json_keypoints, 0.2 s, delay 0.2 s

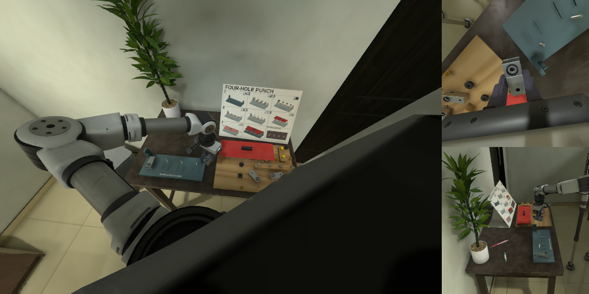R 601 -168 111, 0 -1 -100, 88 47 0, 28. Camera 235 -35 702, 53 -28 -80, -47 -88 0
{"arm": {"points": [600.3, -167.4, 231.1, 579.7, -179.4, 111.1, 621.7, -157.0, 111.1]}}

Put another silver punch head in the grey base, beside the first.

{"arm": {"points": [652.3, -80.0, 236.2, 637.5, -93.4, 116.3, 667.8, -68.3, 116.2]}}
